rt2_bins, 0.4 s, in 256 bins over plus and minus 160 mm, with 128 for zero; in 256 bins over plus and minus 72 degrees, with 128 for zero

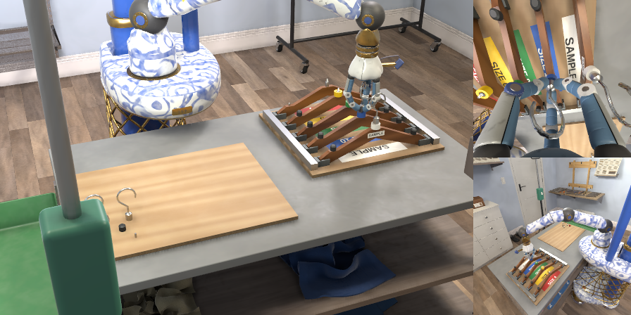R 452 486 123, 0 1 -100, 75 -67 0, 11, tips 0 -14 147, 9 6 145, -13 7 146. Base. Camera 1873 -360 921, -82 28 -51, 33 94 -2

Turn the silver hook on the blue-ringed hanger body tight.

0 129 128 129 128 129 127 232 128 119 131 136 130 131 120 136 133 128 128 128
